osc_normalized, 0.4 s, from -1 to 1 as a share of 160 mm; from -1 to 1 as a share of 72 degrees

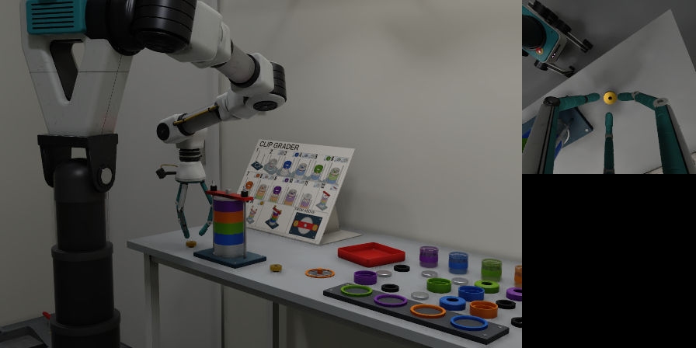R 545 89 843, 0 0 -100, 99 14 0, 40, tips 0 -27 199, 23 13 199, -23 13 199. Base. Camera -1041 -951 1283, 88 45 -14, 46 -89 -1

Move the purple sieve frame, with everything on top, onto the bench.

[-0.099, -0.266, 0.560, -0.001, 0.002, -0.120, -0.06, 0.000, -0.132, 0.004, 0.112, 0.067, 0.001, -0.117, 0.067, 0.001, 0.000, 0.000, 0.000]
